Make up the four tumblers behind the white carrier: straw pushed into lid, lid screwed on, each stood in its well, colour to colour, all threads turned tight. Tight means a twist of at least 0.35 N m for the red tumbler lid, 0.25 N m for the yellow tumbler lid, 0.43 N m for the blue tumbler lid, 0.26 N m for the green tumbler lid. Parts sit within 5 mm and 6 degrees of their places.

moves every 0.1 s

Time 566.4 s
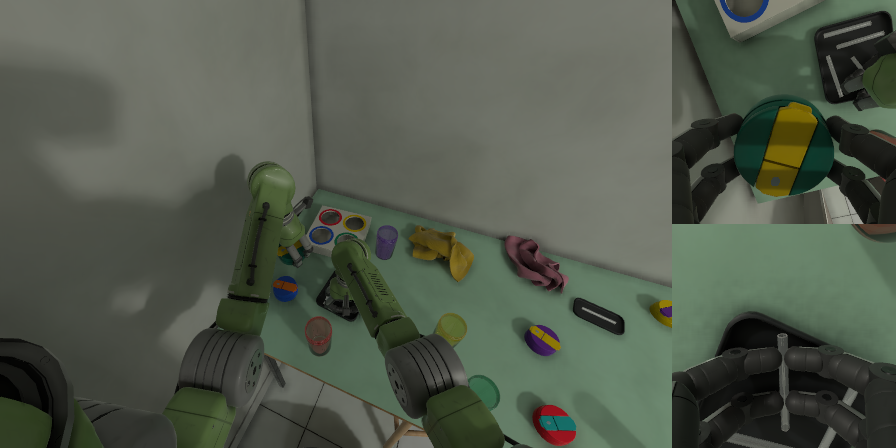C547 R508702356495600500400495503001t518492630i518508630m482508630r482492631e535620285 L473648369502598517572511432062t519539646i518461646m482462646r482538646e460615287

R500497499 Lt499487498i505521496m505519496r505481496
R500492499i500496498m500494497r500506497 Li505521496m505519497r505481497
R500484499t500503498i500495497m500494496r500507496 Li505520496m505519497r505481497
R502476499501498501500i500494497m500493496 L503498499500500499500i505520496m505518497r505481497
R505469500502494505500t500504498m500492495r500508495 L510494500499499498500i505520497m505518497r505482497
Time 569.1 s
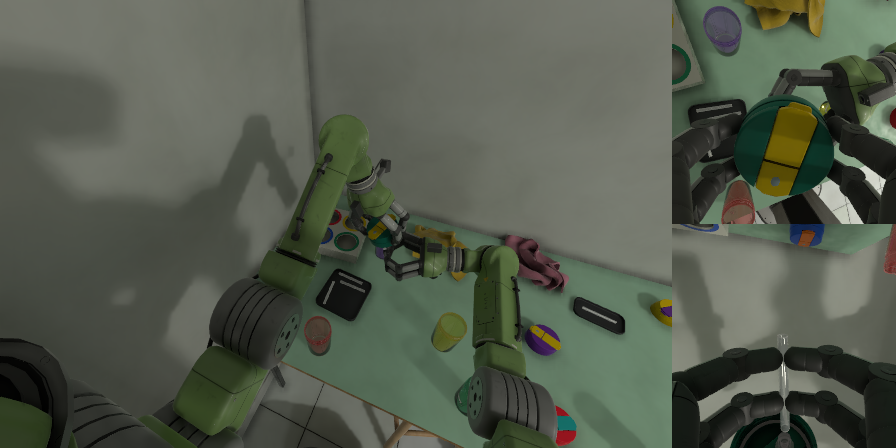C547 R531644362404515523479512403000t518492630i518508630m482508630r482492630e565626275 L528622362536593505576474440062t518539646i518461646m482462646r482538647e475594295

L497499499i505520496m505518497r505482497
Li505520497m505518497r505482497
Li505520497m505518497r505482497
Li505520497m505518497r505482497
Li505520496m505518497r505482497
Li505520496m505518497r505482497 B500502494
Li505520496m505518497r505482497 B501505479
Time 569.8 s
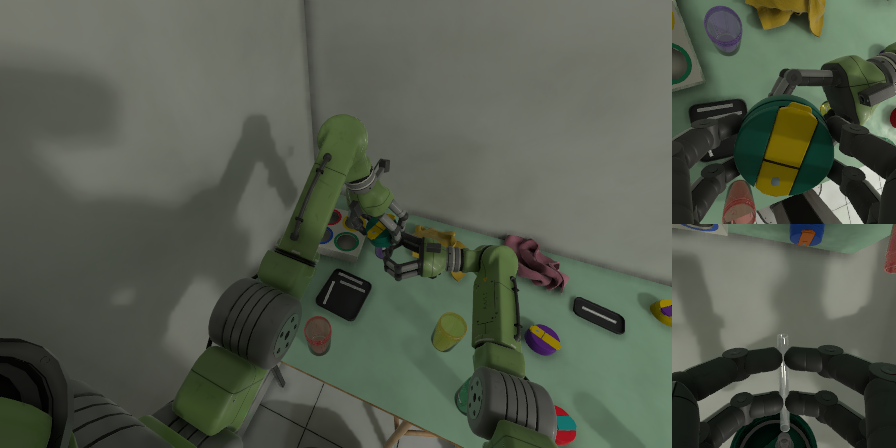C547 R530644362404515523479512403001t518492630i518508630m482508630r482491631e565626275 L528622362536593505576474440062t518539646i518461646m482462646r482538647e474594295

Li505520497m505518497r505482497 B501510460
Li505520497m505518497r505482497 B502513445
Li505520497m505518497r505482497 B502515438
Li505520496m505518497r505482497 B502515440
Li505520496m505518497r505482497 B502513448
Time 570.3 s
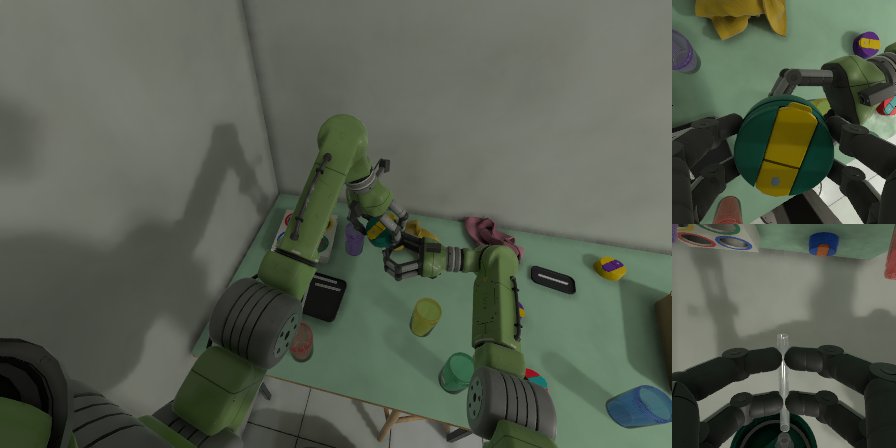C547 R530644362404515523479512403001t518492630i518508630m482508631r482491631e565626275 L528622362536593505576474440062t518539646i518461646m482462646r482538647e474594295

Li505520496m505518497r505482497 B501509462
Li505520497m505518497r505482497 B501504481
Li505520497m505518497r505482497 B500503488
Li505520497m505518497r505482497 B499505478
Li505520496m505518497r505482497 B498510459
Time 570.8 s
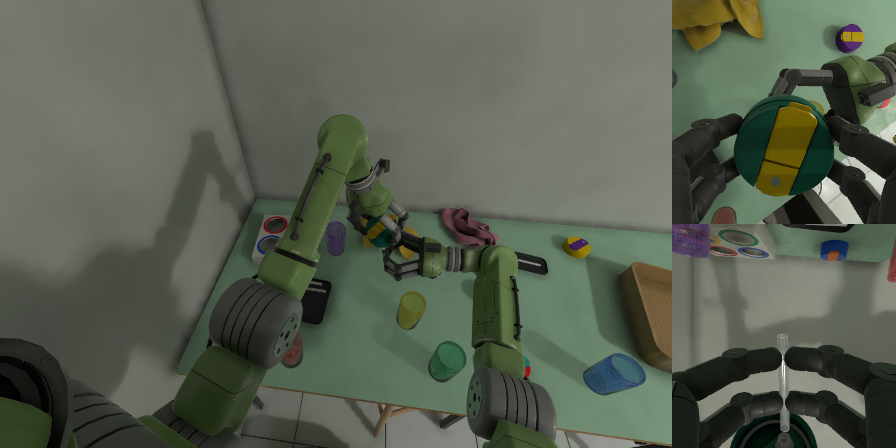C547 R530644362404515523479512403001t518492630i518508630m482508631r482491631e565626274 L528622362536593505576474440062t518539646i518461646m482462646r482538647e474594294

Li505520496m505518497r505482497 B498513445
Li505520496m505518497r505482497 B498515438
Li505520497m505518497r505482497 B498515440
Li504520497m505518497r505482497 B499513449
Li504520497m505518497r505482497 B499509464
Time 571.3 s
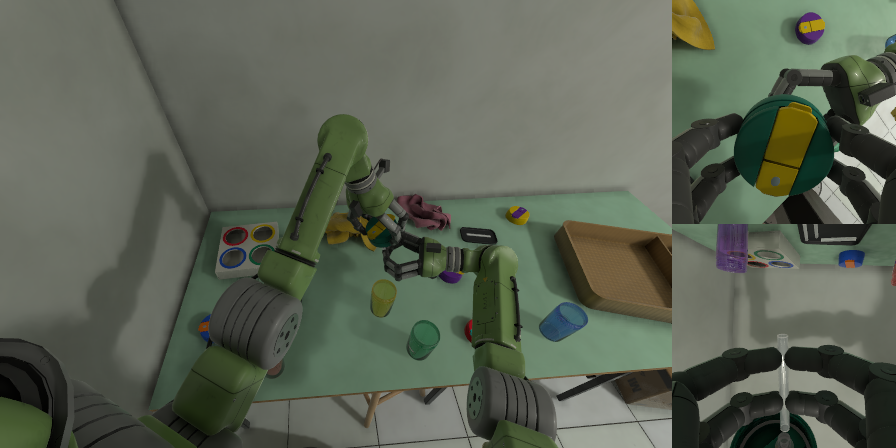C547 R530643362404515523479512403001t518492630i518508630m482508631r482491631e565626275 L528621362536593505576474440062t518539646i518461646m482462646r482538647e475594295

R499500500 Li504520496m505518497r505482497 B499504483
Li504520496m505518497r505482497
R500499498 Li504520496m505518497r505482497
Li504520497m504518497r505482497
Li504520497m504518497r505482497
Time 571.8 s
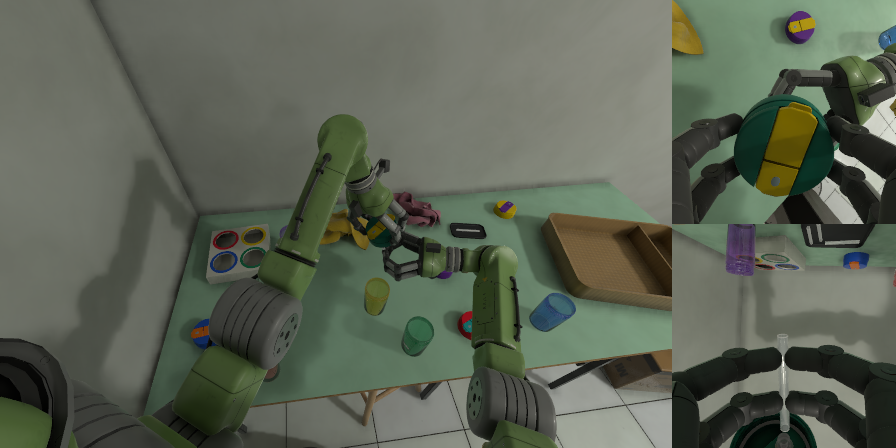C547 R530644362404515523479512403001t518492630i518508630m482508631r482491631e565626275 L528622362536593505576474440062t518539646i518461646m482462646r482538647e474594295

Li504520497m504518497r505482497
Li504520496m504518497r505482497
Rm500492495r500510494 Li504520496m504518497r505482497
Li504520497m504518497r504482497
Li504520497m504518497r504482497
Li504520497m504518497r504482497
R499497499 Li504520496m504518497r504482497
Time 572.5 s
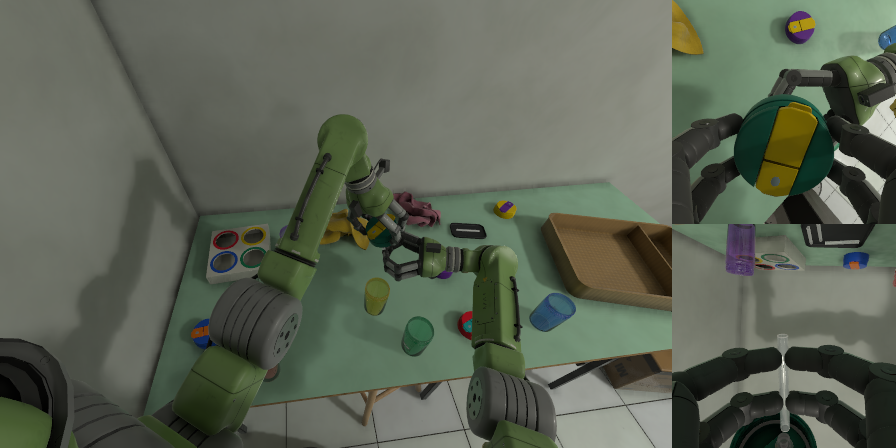C547 R530644362404515523479512403001t518492630i518508630m482508630r482491631e565626275 L528622362536593505576474440062t518539646i518461646m482462646r482538647e474594295

R497492500 Li504520496m504518497r504482497
R496488501501499500500 Li504520497m504518497r504482497
R496489500 Li504520497m504518497r504482497
R497492499 Li504520497m504518497r504482497
R497494499 Li504520496m504518497r504482497
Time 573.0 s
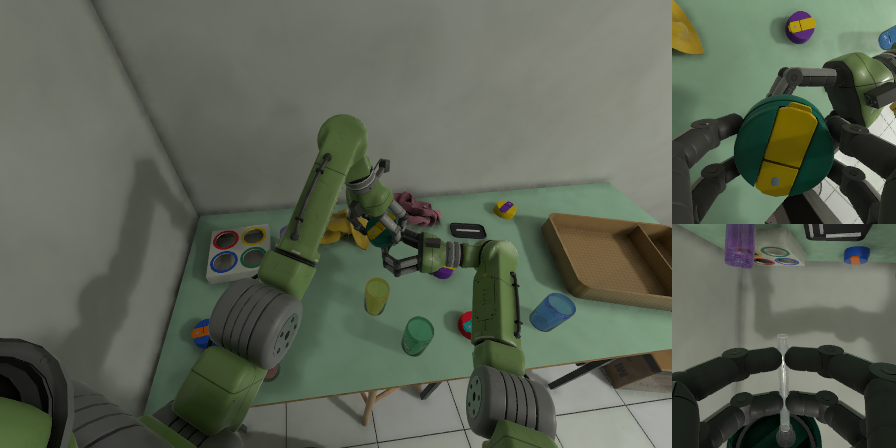C547 R529640362404515522480513403001t518492630i518508630m482508630r482491631e565625275 L528622362536593505576474440062t518539646i518461646m482462646r482538647e475594295

R497495499 Li504520496m504518497r504482497
R496498499 Li504520497m504518497r504482497
R496499499i500493496m500491494r500510493 Li504520497m504518497r504482497
R496499500t500505497i500491495m500490493r500511492 Li504520497m504518497r504482497
R496499500i500490494m500488493r500512492 Li504520497m504518497r504482497
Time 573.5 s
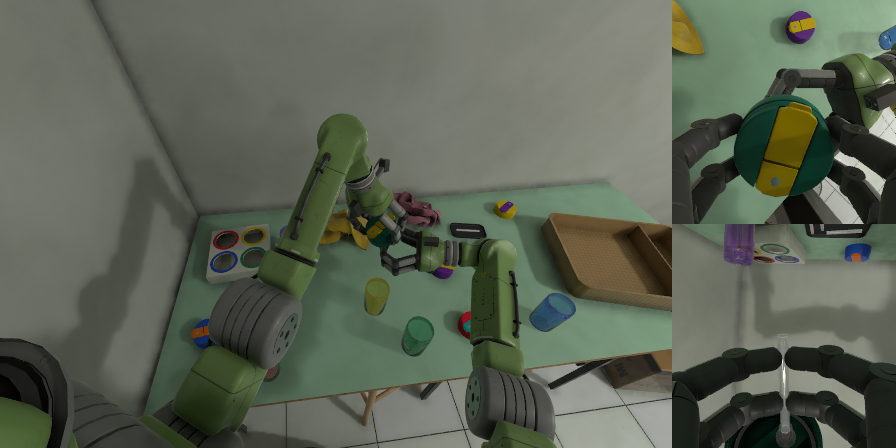C547 R528639362404515522480513403001t518492630i518508630m482508630r482491630e564625275 L527621362536593505576474440062t518539646i518461646m482462646r482538646e474594295

R496499500t500506497r500513492 Li504520496m504518497r504482497
R498498499500500497500 Li504520496m504518497r504482497
R501497498499501493500t500505497i500491494m500489494r500511493 Li504520497m504518497r504482497
R503495497498502490500t500506496i500489493m500488493r500513492 Li504520497m504518497r504482497
R504495497498502489500 Li504520497m504518497r504482497
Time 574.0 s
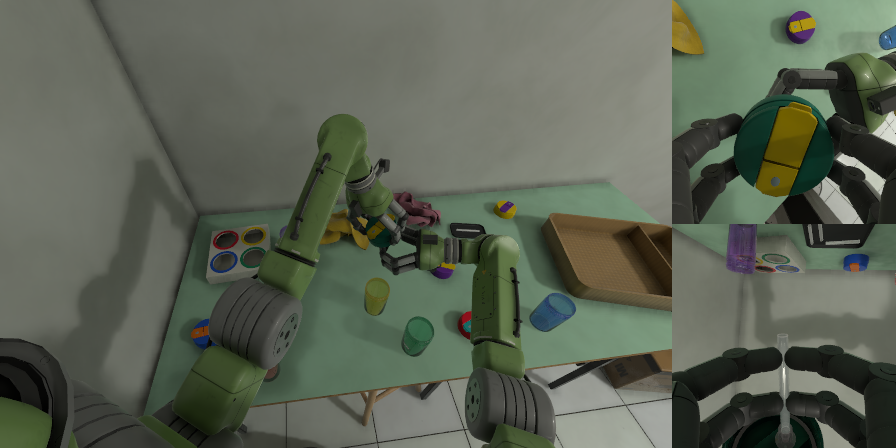C547 R528638362405523523480513403001t518492630i518508630m482509630r482492630e564624274 L528622362536593505576474440062t518539646i518461646m482462646r482538647e474594295

R504495497498501490500 Li504520496m504518497r504482497
R503496498498501492500 Li504520496m504518497r504482497
R502497499499501494500t500503498i500493496m500492496r500509495 Li504520497m504518497r504482497
R501499499499500497500 Li504520497m504518497r504482497
Li504520497m504518497r504482497
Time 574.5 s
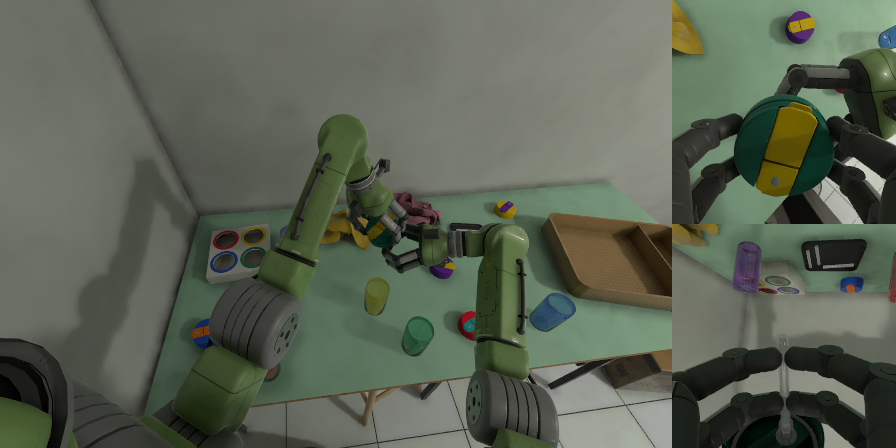C547 R530637362409535524479513403001t518492630i518508630m482509630r482492630e563623273 L528622362537593505576474440062t518539646i518461646m482462646r482538647e475594295

Li504520497m504518497r504482497
Li504520496m504518497r504482497
Li504520496m504518497r504482497
Li504520497m504518497r504482497
R500499498 Li504520497m504518497r504482497
Li504520497m504518497r504482497
Li504520497m504518497r504482497
Li504520497m504518497r504482497
Li504520497m504518497r504482497
R499498499 Li504520496m504518497r504482497
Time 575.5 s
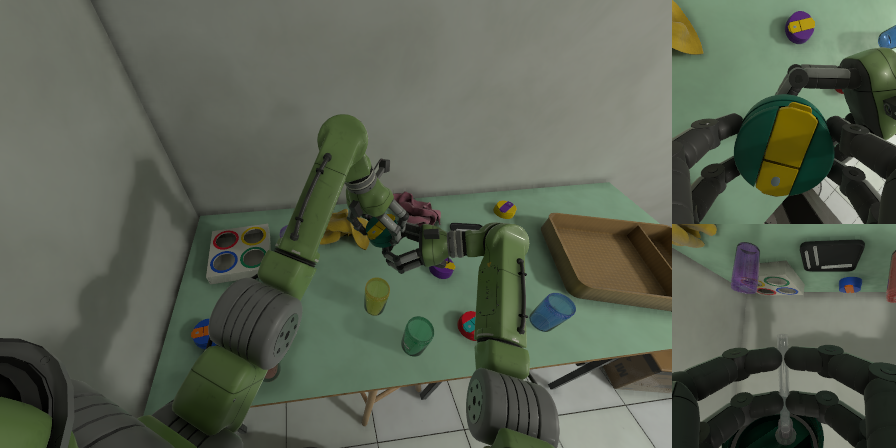C547 R530637362409535523480513403001t518492630i518508630m482508630r482492630e563623273 L528622362537593505576474440062t518539646i518461646m482462646r482538647e474594295

R498496499 Li504520496m504518497r504482497
R497493498 Li504520497m504518497r504482497
R497492498t500504498i500492495m500491495r500510494 Li504520497m504518497r504482497
R497491498t500505497i500491494m500490494r500511493 Li504519497m504518497r504482497
R497491499t500506496i500490493m500489493r500512492 Li504519497m504518497r504482497
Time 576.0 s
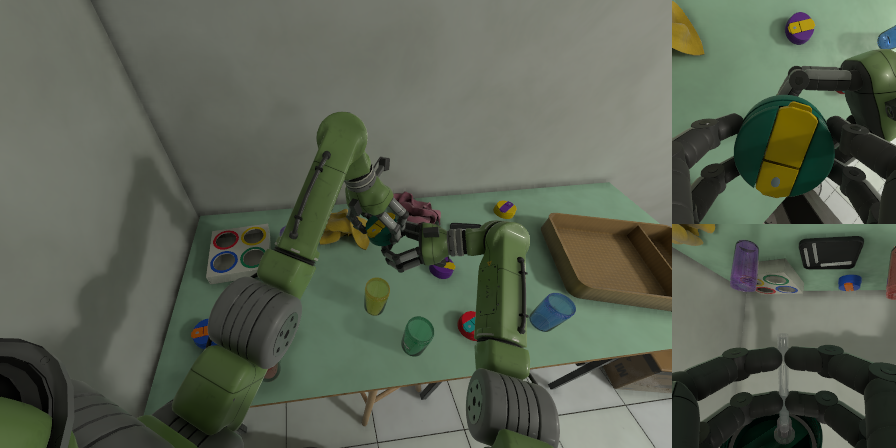C547 R529635361409536523480512403001t518492630i518508630m482508630r482491631e563622273 L527620362537593505576474440062t518539646i518461646m482462646r482538646e474594295

R497491499i500489493r500513491 Li504519497m504518497r504482497
Li504519497m504518497r504482497
Rm500489493 Li504519496m504517497r504482497
R499498500 Li504519496m504517497r504482497
R501503500 Lt499487498i504519497m504517497r504482497
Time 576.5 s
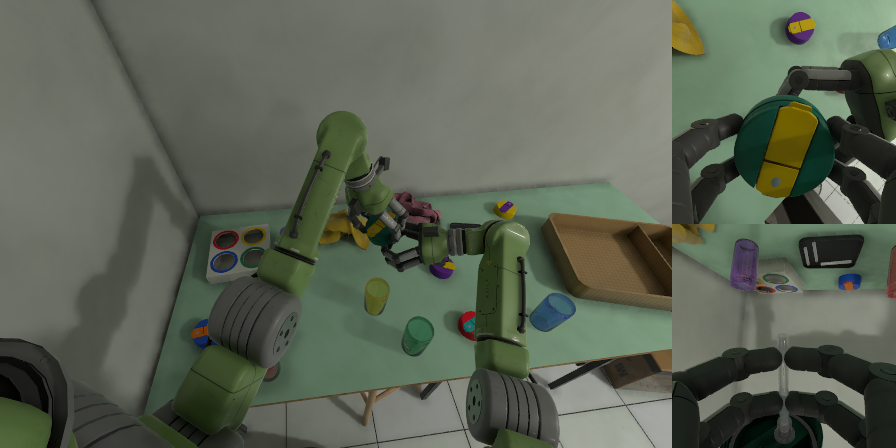C547 R529635361409535523480512403001t518492630i518508630m482508630r482491630e563622273 L527620362536593505576474440062t518539646i518461646m482462646r482538646e474593295

R501503499 Li504519497m504517497r504482497
Li504519497m504517497r504482497
R500499499 Li504519497m504517497r504482497
Li504519497m504517497r504482497
Li504519497m504517497r504482497
Rt500500504i500495501m500495501r500507500 Li504519497m504517497r504482497
Rt500482514i500516515m500516515r500485514 Li504519497m504517497r504482497
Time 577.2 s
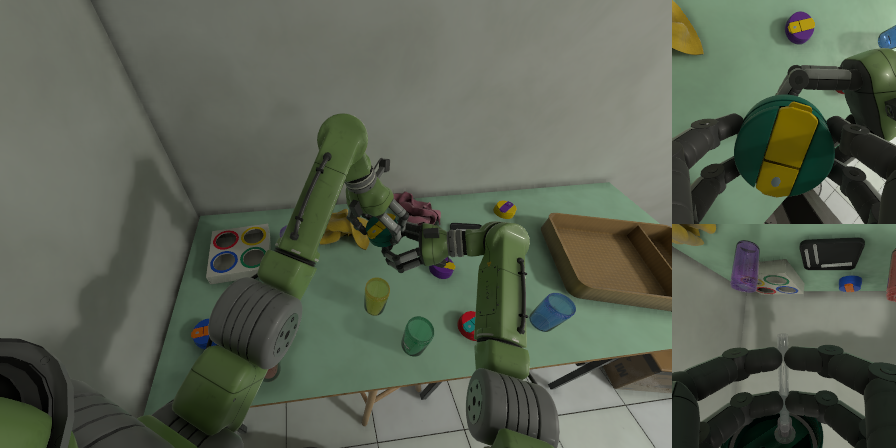C547 R530636361409535523480513403001t518492630i518508630m482508630r482491630e563623273 L528621362537593505576474440062t518539646i518461646m482462646r482538646e475594295

Rt500458519i500546519m500546519r500455519 Li504519497m504517497r504482497
Rt500445513i500560513m500556515r500444515 Li504519497m504518497r504482497
Rt500453502m500546502r500454503 Li504519497m504518497r504482497
Ri500523497m500524497r500476497 Li504519497m504518497r504482497
Rt500489497i500512497m500514496r500486496 Li504519497m504518497r504482497
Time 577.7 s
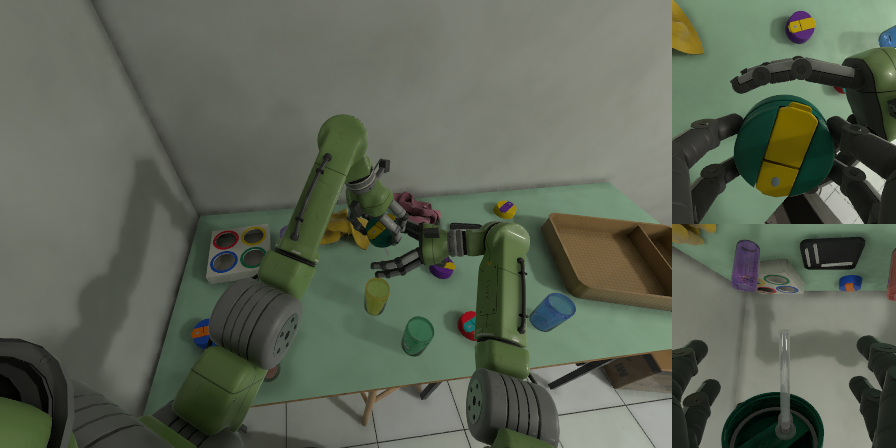C547 R530636361409535523480513403122t519430648i518567649m482566649r482434649e563623273 L528622362536593505576474440062t518539646i518461646m482462646r482538646e474594295

Li504519497m504518497r504482497
Li504519497m504518497r504482497
Li504519497m504518497r504482497
Rt500504500i500498500m500498500r500502500 L499499499500499500500t499484497i504524495m504522496r504477496
R505500498t500512500i500492500m500492500r500508500 L497497501499494500500t500471492i504540487m504539488r504461487
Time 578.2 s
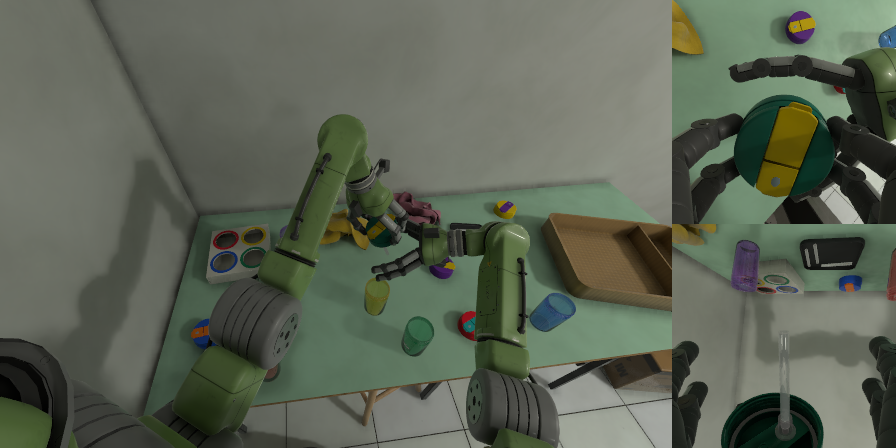C547 R530636361409535523480513403126t519427647i518574647m482573647r482427647e563623273 L528622362536593505576474441062t518539646i518461646m482462646r482538646e474594295

R512501496t500513500i500488500m500488500r500512500 L494494504498488500500t500462486i503552477m503551478r503449477
R523502491t500510500i500490499m500489500r500511500 L491490509497479499500t500462486i503553476m503551477r503449477
R534503485499500499500t500506500i500490499m500489500r500511500 L488487512495472498500i503553477m503551478r503449478
R541502475497501499500t500504500i500490500m500491500r500504500 L489488510496474498500t499463487i503553476m503551477r503450478
R545501465495501499500t500504500i500495500m500496500r500504500 L491491507497481499500i503553476m503551477r503450478
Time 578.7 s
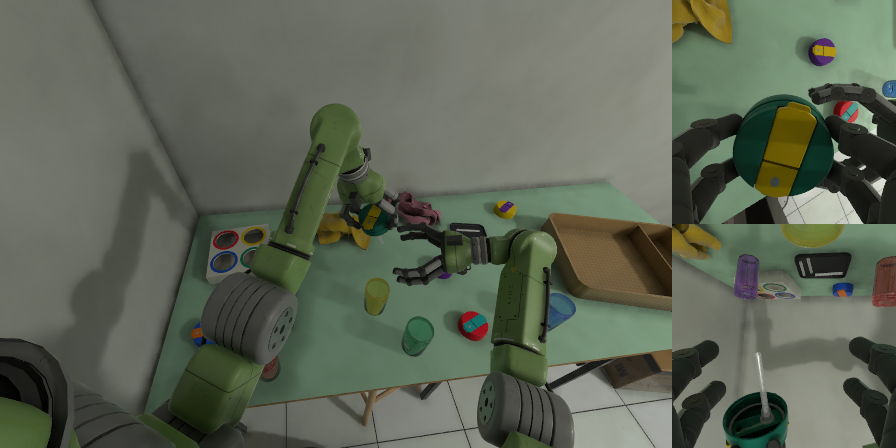C547 R543637355410536524479511403098t519443647i518557647m482556647r482443647e567622270 L523617367535593512591469474060t519537646i518461646m482463646r482536646e473590295

R545499457494501498500t500503500i500499500m500501500r500500499 L494495503499489500500i503553476m503551477r503450478
R542500453494501498500t500504501i500486500m500486500r500516500 Li503553476m503551477r503450478
R536505453494501498500t500497500i500499500m500499500r500501500 L499499499i503553476m503551477r503450478
R530513457495500498500t500502500i500499500m500499500r500501500 Li503553476m503551477r503450478
R522527467496499498500i500505500 Li503553476m503551477r503450478
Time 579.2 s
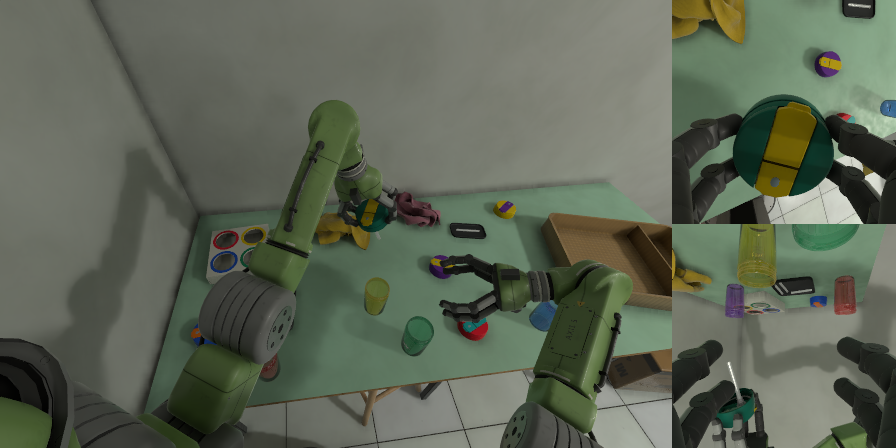C547 R564640333412541523476502403090t519445647i518551647m482551647r482449647e570618259 L522616369534593515593469483060t519537646i518461646m482463646r482536646e473590295

R515542477497499499500 Li503553476m504551477r504450478
R511554484 Li504553476m504551477r504450478
R509559488 Li504553476m504551477r504450478
R508559489 Li504553476m504551477r504450478
R506554490 Li504553476m504551477r504450478
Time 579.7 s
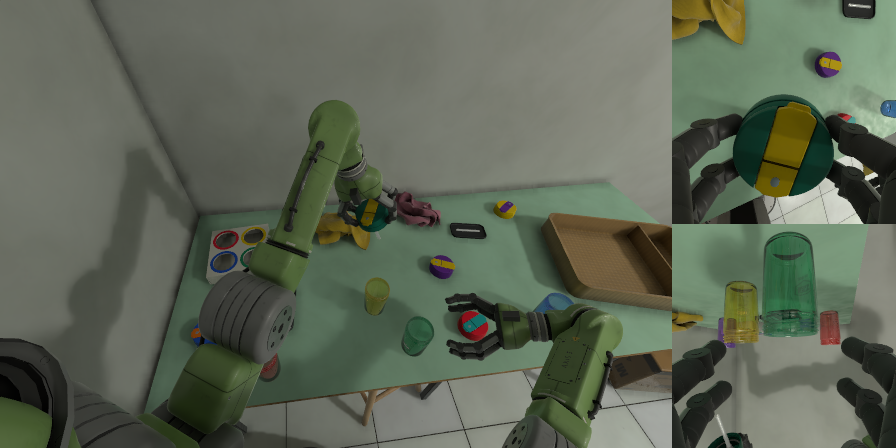C547 R571667324411541521477500403089t519448647i518553647m482552647r482448647e572628257 L522616369534593515593469483060t519537646i518461646m482463646r482536646e473590295

R504542492 Li504553476m504551477r504450478
R502527494 Li504553476m504551477r504450478
R501513497 Li504553476m504551477r504450478
R500504498 Li504553476m504551477r504450478
Li504553476m504551477r504450478
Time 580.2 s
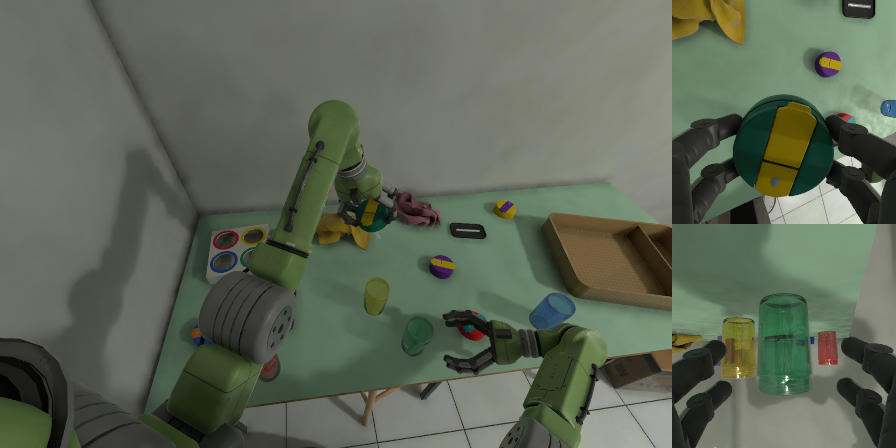C547 R573681322412542521477500403089t519448647i518553647m482552647r482448647e574634258 L522616369534593515593469483060t519537646i518461646m482463646r482536646e473590295

Li504553476m504551477r504450478
R498499500 Li504553476m504551477r504450478
R493501501 Li504553476m504551477r504450478
R487503503 Li504553476m504551477r504450478
R477507504 Li504553476m504551477r504450478
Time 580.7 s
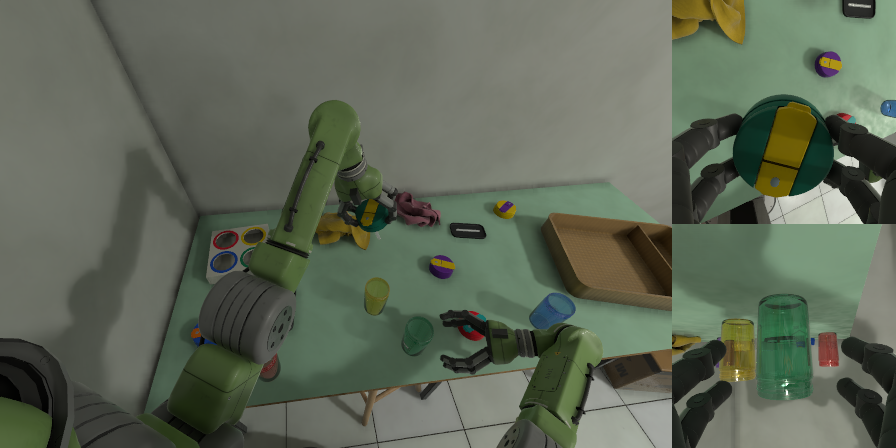C547 R570682323412542521477500403089t519448647i518553647m482552647r482448647e572635257 L522616369534593515593469483060t519537646i518461646m482463646r482536646e473590295

R471509506 Li504553476m504551477r504450478
R468510506 Li504553476m504551477r504450478
R471509506 Li504553476m504551477r504450478
R478507504 Li504553476m504551477r504450478
R485505502 Li504553476m504551477r504450478
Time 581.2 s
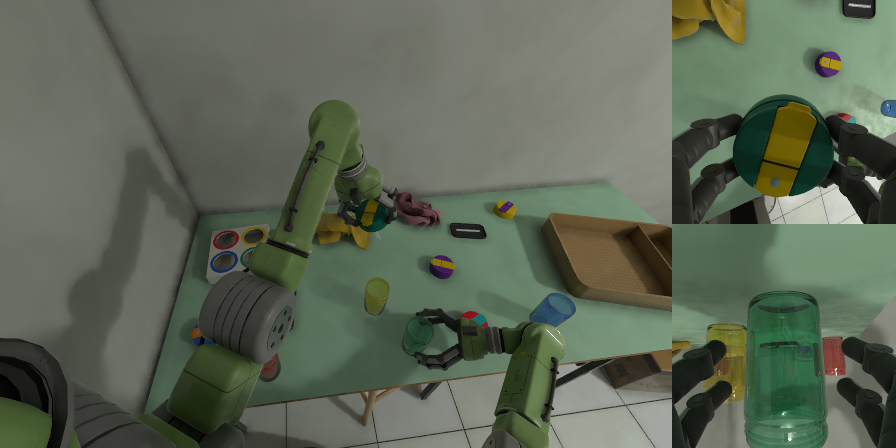C547 R556687326412542520477500403089t519448647i518553647m482552647r482448647e566639255 L522616369534593515593469483060t519537646i518461646m482463646r482536646e473590295

Li504553476m504551477r504450478
R497500499 Li504553476m504551477r504450478
R499499499 Li504553476m504551477r504450478
Li504553476m504551477r505450478
Li504553476m505551477r505450478
Li504553476m505551477r505450478
Rt500507500i500496500m500496500r500505500 Li505553476m505551477r505450478
Rt500512500i500490500m500491500r500511500 Li505553476m505551477r505450478
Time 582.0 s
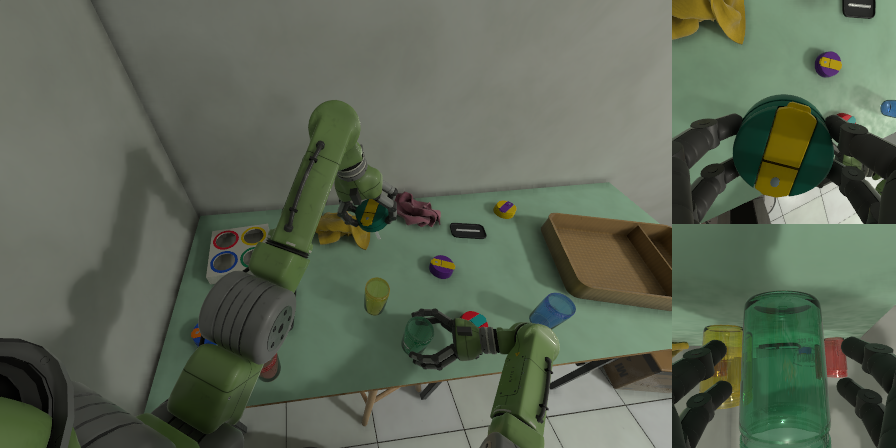C547 R554687327412542521477500403089t519448647i518553647m482552647r482448647e565640254 L522616369534593515593469483060t519537646i518461646m482463646r482536646e473590295

Rt500512500i500489500m500489500r500512500 Li505553476m505551477r505450478
Ri500489500m500489500r500512500 Li505553476m505551477r505450478
Ri500489500m500489500r500512500 Li505553476m505551477r505450478
Rt500502500i500488500m500489500r500510500 Li505553476m505551477r505450478
Rt500504500i500500499m500501500r500499500 Li505553476m505551477r505450478
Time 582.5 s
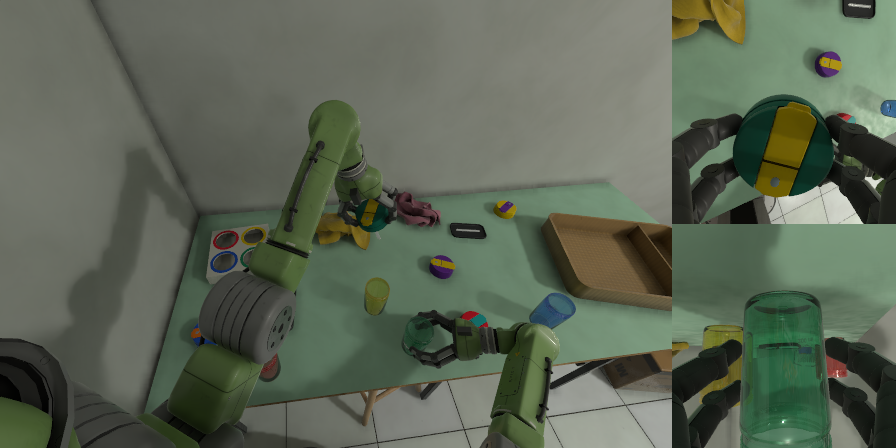C547 R554687327412542521477500403062t519461647i518538647m482539647r482462647e565640254 L522616369534593515593469483060t519537646i518461646m482463646r482536646e473590295

Rt500505500 Li505553476m505551477r505450478
Rt500513497i500481496m500480496r500520496 Li505553476m505551477r505450478
Rt500526492i500457486m500457485r500541487 Li505553476m505551477r505450478
Rt500538484i500443472m500442471r500554474 Li505553476m505551477r505450478
Rt500538485i500445473m500445473 Li505553476m505551477r505450478
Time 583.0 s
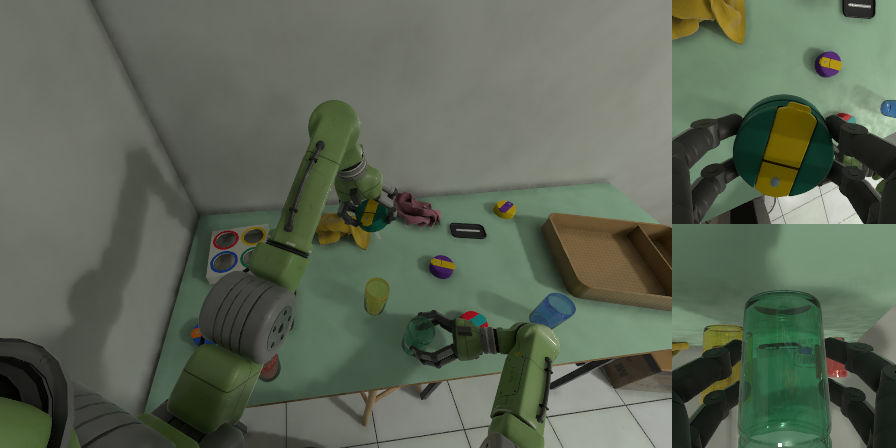C547 R554687327412542521477500403056t519464646i518536646m482536646r482464646e565640254 L522616369534593515593469483060t519537646i518461646m482463646r482536646e473590295

R499496499r500553475 Lt498463487i505553476m505551477r505450478
R499490499m500447475r500552476 Li505553476m505551477r505450478
R499478501 Li505553476m505551477r505450478
R498464504 Li505553476m505551477r505450478
R496452509 Li505553476m505552477r505450478
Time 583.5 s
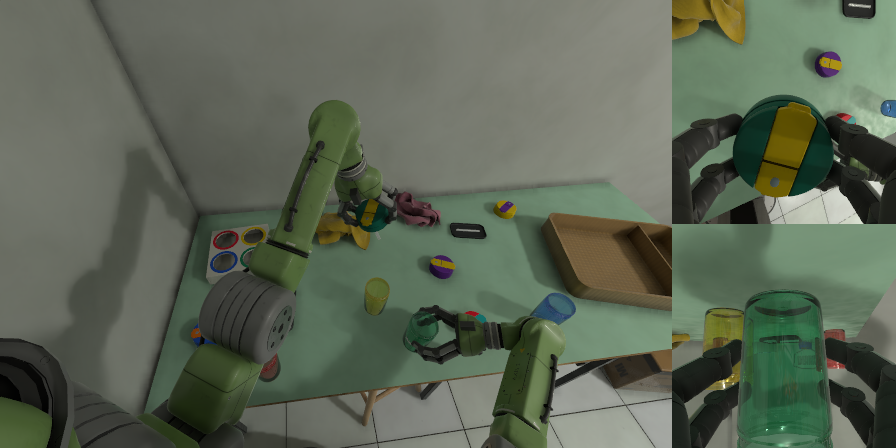C547 R554679327412543521477500403055t519465646i518536646m482536646r482464646e564638253 L522616369534593515593469483060t519537646i518461646m482463646r482536646e473590295

R494444515500501500500 Li505553476m505552477r505450478
R492445521500504497500 Li505553476m505552477r505450478
R490456526501508494500 Li505553476m505551477r505450478
R488470530502514490500 Li505553476m505551477r505450478
R486484533504521487500 Li505553476m505552477r505450478
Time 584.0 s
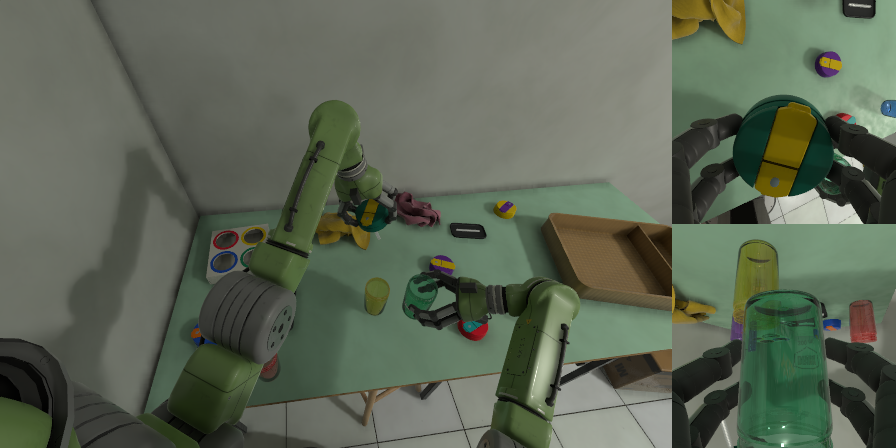C547 R551656338417548528469502405055t519465646i518536646m482536646r482464646e562634254 L522616369534593515593469483060t519537646i518461646m482463646r482536646e473590295

R485494534507527486500 Li505553476m505552477r505450478
R485499535509530486500 Li505553476m505552477r505450478
R484501536511530488500 Li505553476m505551477r505450478
R484502537514529490500 Li505553476m505551477r505450478
R484504536514524493500 Li505553476m505552477r505450478
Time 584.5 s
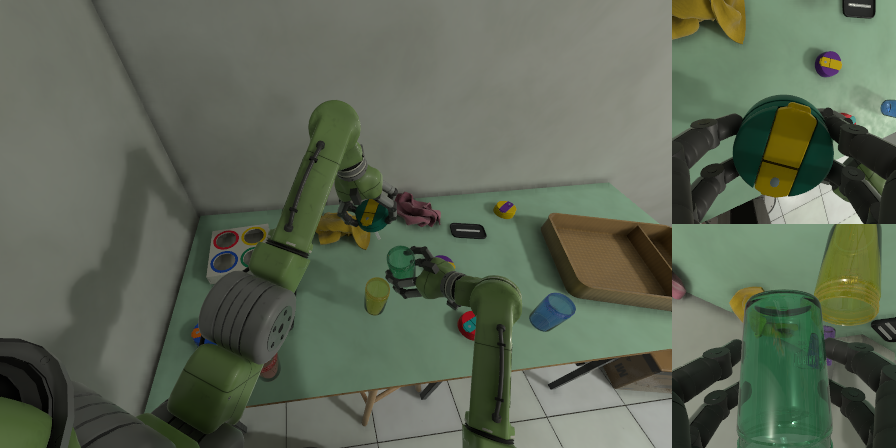C547 R543654361458556571428527436055t519465646i518536646m482536646r482464646e553639243 L522616369534593515593469483060t519537646i518461646m482463646r482536646e473590295

R483505535511518496500 Li505553476m505552477r505450478
R484504530508511498500 Li505553476m505552477r505450478
R488501520 Li505553476m505551477r505450478
R492499510502502499500 Li505553476m505551477r505450478
Li505553476m505552477r505450478
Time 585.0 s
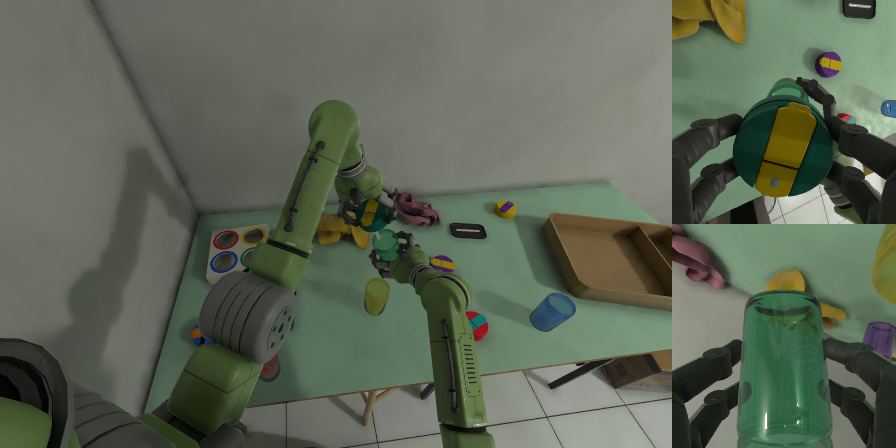C547 R537655374473548584420537453055t519465646i518536646m482536646r482464646e552641246 L522616369534593515593469483060t519537646i518461646m482463646r482536646e473590295

Li505553476m505552477r505450478
Li505553476m505552477r505450478
R500500499 Li505553476m505551477r505450478
Li505553476m505551477r505450478
Li505553476m505552477r505450478
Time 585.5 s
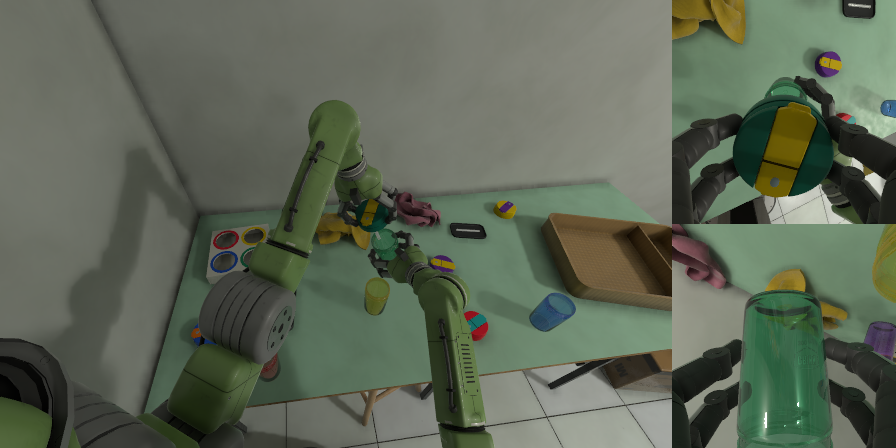C547 R537655374474548584420537454055t519465646i518536646m482536646r482464646e552641246 L522616369534593515593469483060t519537646i518461646m482463646r482536646e473590295

R500500500 Li505553476m505552477r505450478
Li505553476m505552477r505450478
Li505553476m505551477r506450478
Li505553476m505551477r506450478
Li505553476m505552477r506450478
L500500499500499500500i505553476m505552477r506450478
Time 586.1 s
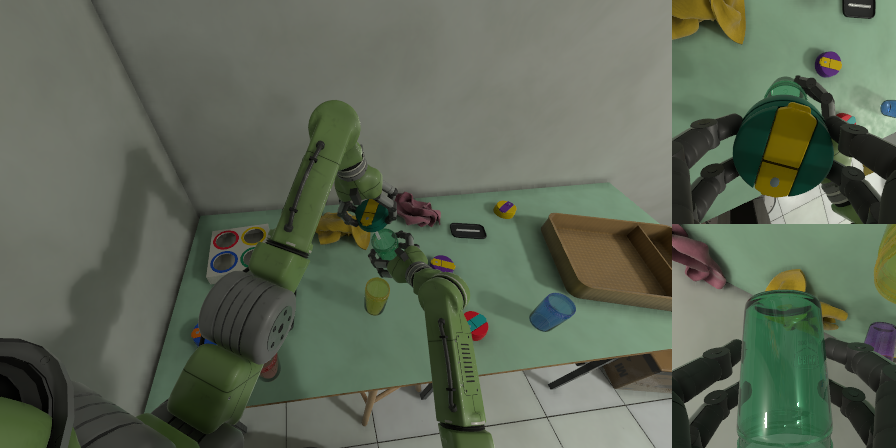C547 R537655375474548584420537453055t519465646i518536646m482536646r482464646e552641246 L522616369534593515593469483060t519537646i518461646m482463646r482536646e473590295

R497493498e500499501 L503505498500490500500i505553476m505552477r506450478e503510498
R494485497 L508512496501481500500i505553476m506551477r506450478e506517491
R492481496499499500500e500498502 L511518495504483502500i505553476m506551477r506450478e507521489
R493480497e499494503 L512522496506491503500i505553476m506552477r506450478
R495487498e499495502 L510520498505497503500i505553476m506552477r506450478
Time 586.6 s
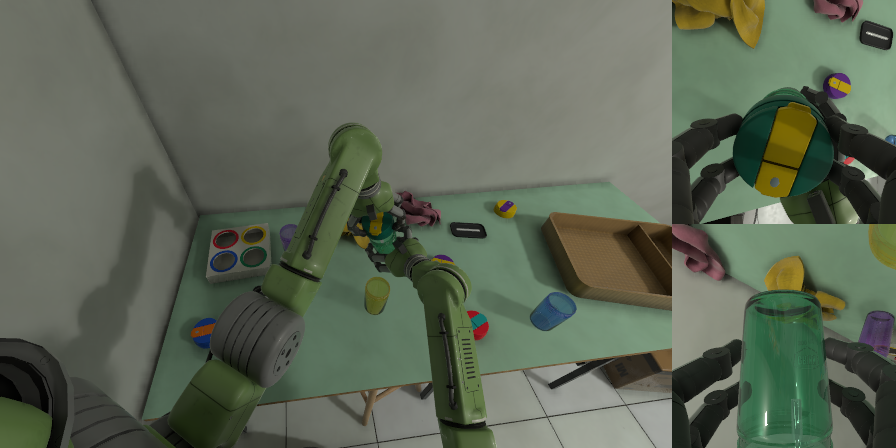C547 R534647374473549583420537453055t519465646i518536646m482536646r482464646e552639247 L527624368527593526596472502060t519537646i518461646m482463646r482536646e475597291

Re500499502 L507516500503499502500i505553476m506552477r506450478e503507498
R499500499500500500500 L504512500502499501500i505553476m506551477r506450478
L502508500i505553476m506551477r506450478
L500504500i505553476m506552477r506450478
Li505553476m506552477r506450478
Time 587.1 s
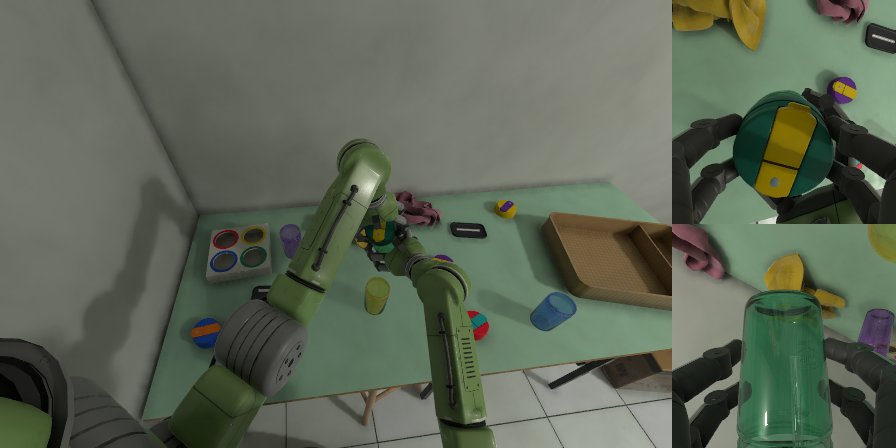C547 R534647374473549583420537453055t519465646i518536646m482536646r482464646e552638247 L528628369525592529596473502060t519537646i518461646m482463646r482536646e476600289

L499500501i506553476m506552477r506450478
L498500502i506553476m506551477r506450478
L497500503i506553476m506551477r506450478
L497500503i506553476m506552477r506450478
L498501503497502498500i506553476m506552477r506450478
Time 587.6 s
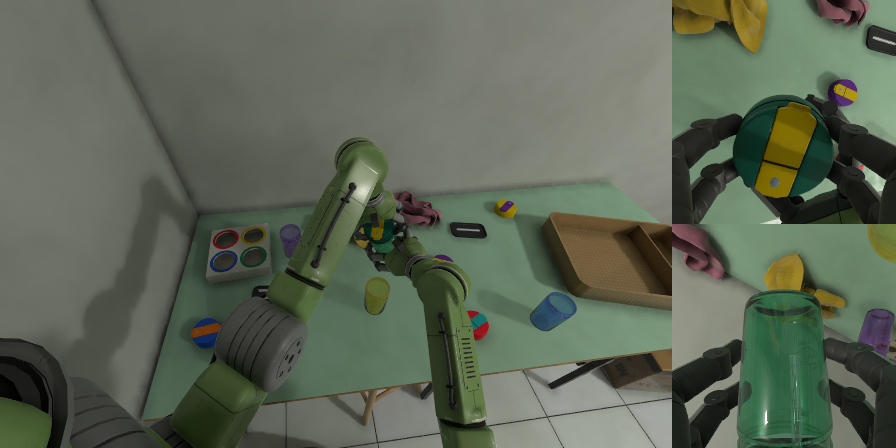C547 R534647374473549583420537453055t519465646i518536646m482536646r482464646e552638247 L528629370526592528596473502060t519537646i518461646m482463646r482536646e476600290

L499502502493503496500i506553476m506551477r506450478
L499502502492504495500i506553476m506551477r506450478
L499503502493504495500i506553476m506551477r506450478
L500504501494503497500i506553476m506552477r506450478
L501504500496501498500i506553476m506551477r506450478
